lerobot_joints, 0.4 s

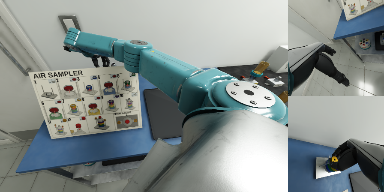R joints 92 24 -78 43 43 -98 95, 659 -374 999, 0 0 -100, 18 -98 0, 18, tips 15 30 124, 22 62 125, 4 63 125. L joints 5 10 -13 144 0 -107 16, 365 196 892, -6 0 -100, -100 0 6, 96, tips 15 12 123, 21 -106 124, 4 -106 125. Torso joints 304. Base. Head -53 46. Camera 119 -64 1361, 42 -55 -72, -80 -61 0
{"right_j1.pos": 92.2, "right_j2.pos": 23.8, "right_j3.pos": -78.1, "right_j4.pos": 43.3, "right_j5.pos": 42.8, "right_j6.pos": -97.7, "right_j7.pos": 94.8, "right_grip.pos": 18, "right_thumb_x.pos": 14.8, "right_thumb_y.pos": 30.0, "right_thumb_z.pos": 124.1, "right_index_x.pos": 21.8, "right_index_y.pos": 61.7, "right_index_z.pos": 125.3, "right_middle_x.pos": 4.1, "right_middle_y.pos": 63.4, "right_middle_z.pos": 125.3, "left_j1.pos": 4.7, "left_j2.pos": 10.0, "left_j3.pos": -12.6, "left_j4.pos": 143.9, "left_j5.pos": 0.4, "left_j6.pos": -106.5, "left_j7.pos": 16.0, "left_grip.pos": 100, "left_thumb_x.pos": 15.1, "left_thumb_y.pos": 12.0, "left_thumb_z.pos": 123.1, "left_index_x.pos": 21.2, "left_index_y.pos": -105.7, "left_index_z.pos": 124.2, "left_middle_x.pos": 4.1, "left_middle_y.pos": -106.2, "left_middle_z.pos": 125.3, "t1.pos": 304.5, "forward.pos": 0.0, "left.pos": 0.0, "turn_left.pos": 0.0, "pan.pos": -52.7, "tilt.pos": 45.9}

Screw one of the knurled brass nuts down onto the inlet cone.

{"right_j1.pos": 92.2, "right_j2.pos": 23.8, "right_j3.pos": -78.2, "right_j4.pos": 43.3, "right_j5.pos": 42.8, "right_j6.pos": -97.6, "right_j7.pos": 94.5, "right_grip.pos": 24, "right_thumb_x.pos": 14.9, "right_thumb_y.pos": 26.3, "right_thumb_z.pos": 124.5, "right_index_x.pos": 22.0, "right_index_y.pos": 65.1, "right_index_z.pos": 125.7, "right_middle_x.pos": 4.0, "right_middle_y.pos": 66.2, "right_middle_z.pos": 125.5, "left_j1.pos": 4.6, "left_j2.pos": 10.0, "left_j3.pos": -12.5, "left_j4.pos": 143.9, "left_j5.pos": 0.4, "left_j6.pos": -106.5, "left_j7.pos": 16.0, "left_grip.pos": 100, "left_thumb_x.pos": 15.1, "left_thumb_y.pos": 12.0, "left_thumb_z.pos": 123.1, "left_index_x.pos": 21.2, "left_index_y.pos": -105.7, "left_index_z.pos": 124.2, "left_middle_x.pos": 4.1, "left_middle_y.pos": -106.2, "left_middle_z.pos": 125.3, "t1.pos": 304.5, "forward.pos": 0.0, "left.pos": 0.1, "turn_left.pos": 0.0, "pan.pos": -52.6, "tilt.pos": 45.9}
